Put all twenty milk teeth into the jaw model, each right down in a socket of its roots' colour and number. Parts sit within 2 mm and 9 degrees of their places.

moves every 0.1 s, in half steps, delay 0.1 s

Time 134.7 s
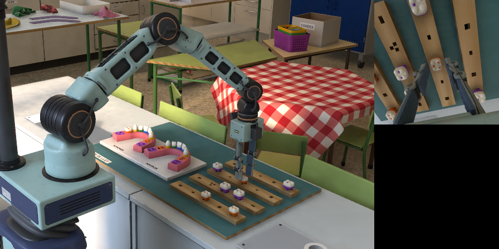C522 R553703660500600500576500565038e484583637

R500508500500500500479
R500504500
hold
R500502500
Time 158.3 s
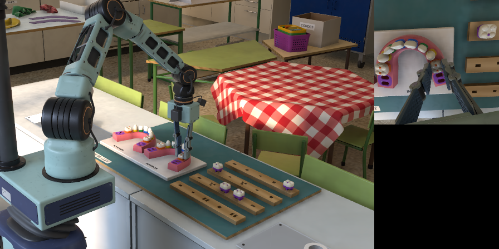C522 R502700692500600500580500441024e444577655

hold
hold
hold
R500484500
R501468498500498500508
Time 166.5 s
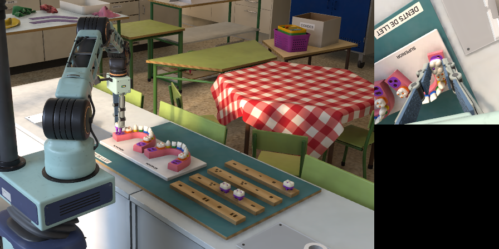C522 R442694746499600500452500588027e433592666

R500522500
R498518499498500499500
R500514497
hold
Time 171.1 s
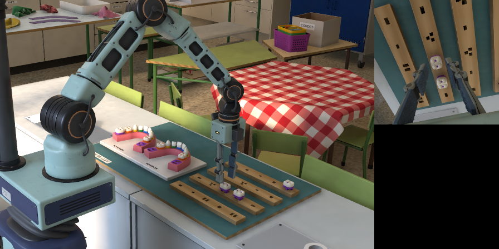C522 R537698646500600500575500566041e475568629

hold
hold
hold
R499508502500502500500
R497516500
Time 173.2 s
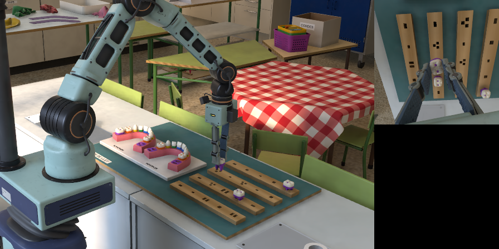C522 R531685651501600500560500580027e467561626

R437500565500462500500
R436502567502462501500
R437500565502462501500
R438500563502462501500
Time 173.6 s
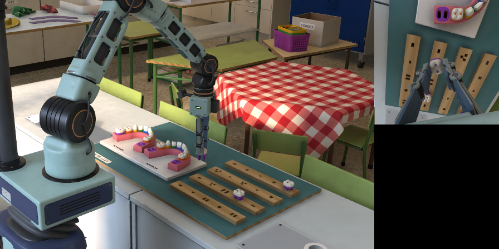C522 R516684667500600500531500595027e461559628

R437500565502462501500e474502520
R436500567500462500500e474504523
R436500567500462500500e478506521
R437500565500462500500
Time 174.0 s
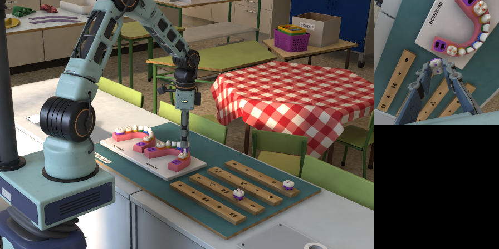C522 R502684681500600500502500600027e455559632

R435500564502462501500
R436500567502462501500
R437500565500462500500
R437502565500462500500
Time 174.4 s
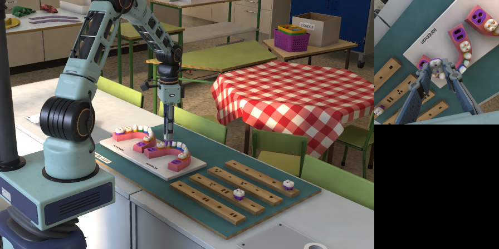C522 R488684696500600500473500596027e452561636

R442504559502468501500
R449506549502476501500
R465508536502486501500
R480512520
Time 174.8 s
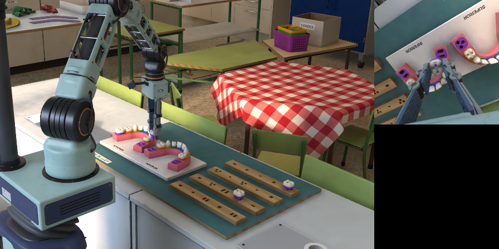C522 R478684707500600500454500589027e449564641

R494508508
Re492502507
R500500500500500500500
hold
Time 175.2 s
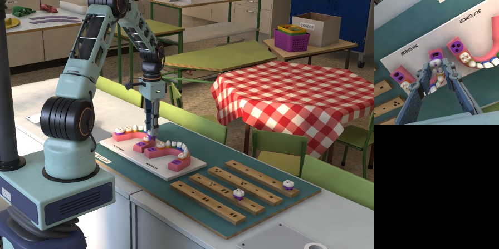C522 R475686709500600500452499588027e448565643

R501502498
R501514498
R500530500
R500536500
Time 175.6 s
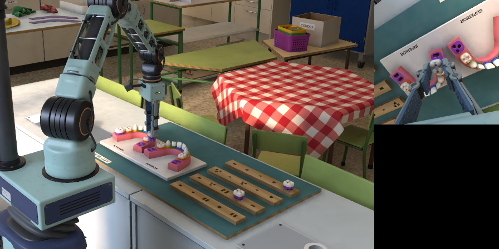C522 R475688709500600500452500588027e448566644

R500534500
R498530499
R500526500
R501524498
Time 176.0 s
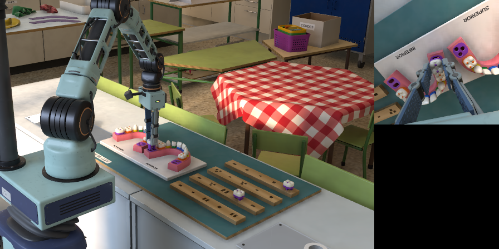C522 R475695709500600500452500588027e449569647

R501522498
R501518498
R501512498
hold
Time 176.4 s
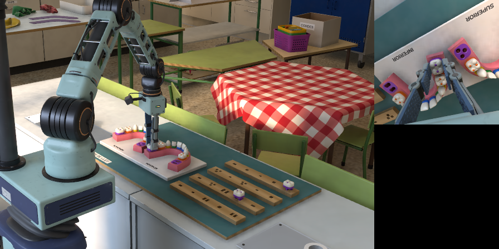C522 R475700709499600500452499588027e450571649

R501502498
hold
hold
R501502498498500499510
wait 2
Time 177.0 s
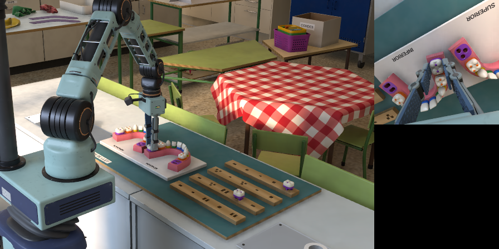C522 R475700709500600500453500588031e450572649

R499500502
hold
hold
hold
R500484500
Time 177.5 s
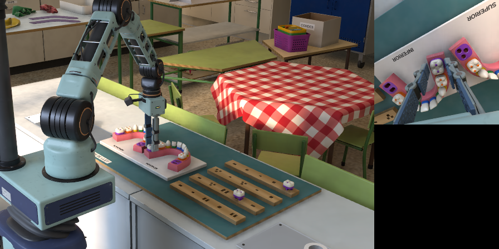C522 R475700709500600500453500588037e450572649

R502468497500500500504
R518456481500506500500
R537456463500512500500
R554472446500522500500
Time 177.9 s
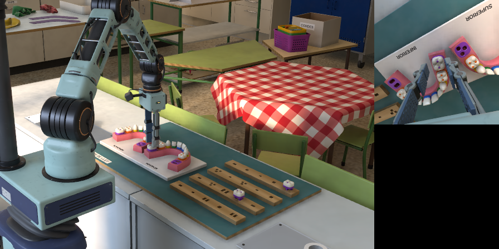C522 R476694708500600500454500589041e449568646

R562490437499532502500
R567500433499536502500e517486475
R568500431500536500500
R565500432500536500500
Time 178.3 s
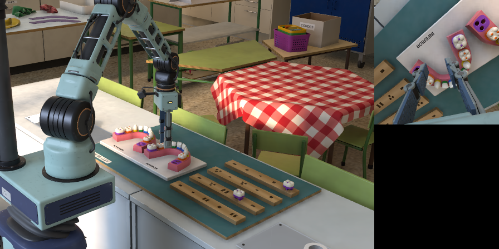C522 R489691695500600500474500597041e453564639

R564500433498536499500
R566498432498536499500
R564500433500536500500
R567500433500536500500e522498484
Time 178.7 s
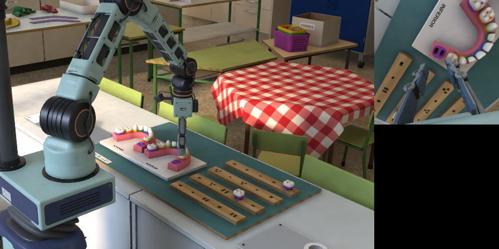C522 R503691680500600500501500600041e458562634

R564500433498536499500
R563500432498536499500
R565500432500536500500
R567500433500536500500
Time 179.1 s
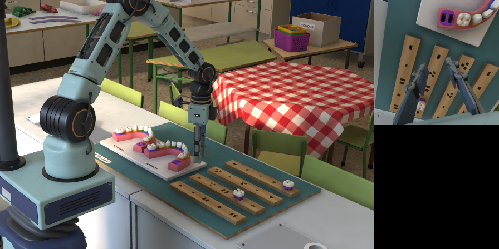C522 R517691665500600500528500596041e464561630

R565500432498534499500
R564500433498536499500e527512491
R566500435500536500500e530514490
R564506433500536500500e534518489
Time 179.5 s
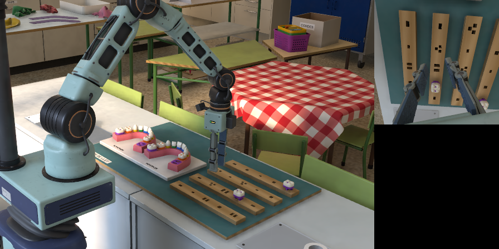C522 R532691650500600500553500585041e471563626

R563512435498534499500
R548526448498528499500
R531538466500518500500
R516536482500510500500
